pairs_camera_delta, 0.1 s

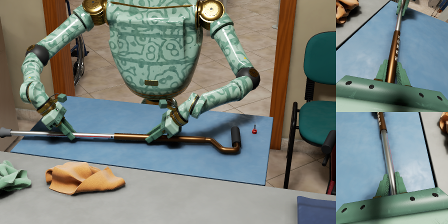R -349 83 1866, 62 73 30, -7 43 -90, 18. L -65 90 1848, -77 54 35, 6 -48 87, 24. Base. Camera 1780, -1 -88 -47

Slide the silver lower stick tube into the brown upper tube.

R: position x=+38 y=+1 z=-2 rotation rx=+5.5 ry=+0.1 rz=-0.4 grip=-18 | L: position x=+0 y=+0 z=+0 rotation rx=-0.1 ry=+0.0 rz=-0.1 grip=-24 | base forward=+0 left=+0 turn_left=+0.0
